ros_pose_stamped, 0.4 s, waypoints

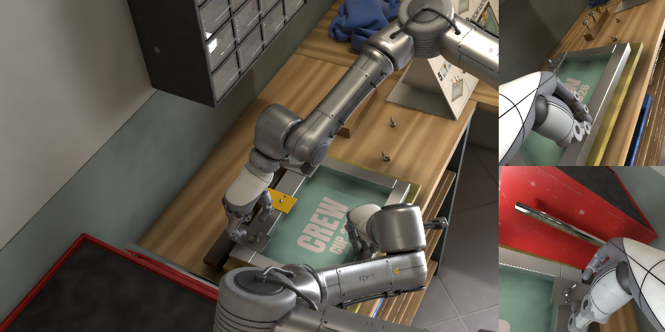R 672 -19 900, 0 0 -100, 41 91 0, 22, tips 15 24 122, 17 77 123, 7 47 80, -11 43 72. L 435 -84 878, 1 -1 -100, -74 67 -1, 0, tips 18 -46 132, 24 -56 134, 7 -57 134, -11 -61 131. Base. Camera 222 631 1926, 38 -57 -73, -88 -45 -11
right_pose: {position: {x: 0.6722, y: -0.0192, z: 0.8998}, orientation: {x: -0.211, y: -0.978, z: 0.000, w: 0.001}}
right_gripper: {position: 0.0218}
right_thumb: {thumb_x: 0.0153, thumb_y: 0.0237, thumb_z: 0.1220}
right_index: {index_x: 0.0171, index_y: 0.0766, index_z: 0.1233}
right_middle: {middle_x: 0.0069, middle_y: 0.0469, middle_z: 0.0803}
right_ring: {ring_x: -0.0108, ring_y: 0.0434, ring_z: 0.0715}
left_pose: {position: {x: 0.4354, y: -0.0843, z: 0.8777}, orientation: {x: -0.408, y: 0.913, z: -0.005, w: 0.001}}
left_gripper: {position: 0.0000}
left_thumb: {thumb_x: 0.0180, thumb_y: -0.0461, thumb_z: 0.1324}
left_index: {index_x: 0.0241, index_y: -0.0562, index_z: 0.1339}
left_middle: {middle_x: 0.0066, middle_y: -0.0574, middle_z: 0.1340}
left_ring: {ring_x: -0.0113, ring_y: -0.0615, ring_z: 0.1313}
base: {forward: 0.0000, left: 0.0000, turn_left: 0.000}

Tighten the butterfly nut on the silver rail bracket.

right_pose: {position: {x: 0.6728, y: -0.0202, z: 0.8984}, orientation: {x: -0.212, y: -0.977, z: 0.000, w: 0.001}}
right_gripper: {position: 0.0207}
right_thumb: {thumb_x: 0.0153, thumb_y: 0.0251, thumb_z: 0.1221}
right_index: {index_x: 0.0171, index_y: 0.0771, index_z: 0.1233}
right_middle: {middle_x: 0.0070, middle_y: 0.0468, middle_z: 0.0800}
right_ring: {ring_x: -0.0108, ring_y: 0.0438, ring_z: 0.0714}
left_pose: {position: {x: 0.4357, y: -0.0823, z: 0.8670}, orientation: {x: -0.409, y: 0.912, z: 0.000, w: 0.001}}
left_thumb: {thumb_x: 0.0179, thumb_y: -0.0523, thumb_z: 0.1301}
left_index: {index_x: 0.0239, index_y: -0.0542, index_z: 0.1327}
left_middle: {middle_x: 0.0063, middle_y: -0.0568, middle_z: 0.1338}
left_ring: {ring_x: -0.0113, ring_y: -0.0622, ring_z: 0.1313}
